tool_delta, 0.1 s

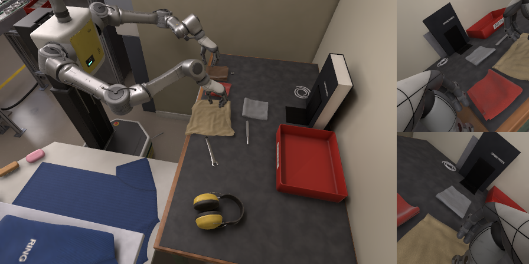R 82 810 838, 0 100 0, 99 0 -13, 30, tips 15 28 134, 25 73 135, 6 73 135, -12 74 131. L 56 786 1132, 1 100 -8, -92 4 38, 30, tips 15 -28 134, 25 -73 135, 6 -74 135, -11 -74 132. Base. Camera 1820, -1 78 62, 100 1 0

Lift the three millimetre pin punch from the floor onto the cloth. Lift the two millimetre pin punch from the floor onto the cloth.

R499501501500500500501t500500500i500500500m500500500r500500500 L501499501500500500499t500500500i500500500m500500500r500500500 B486517500
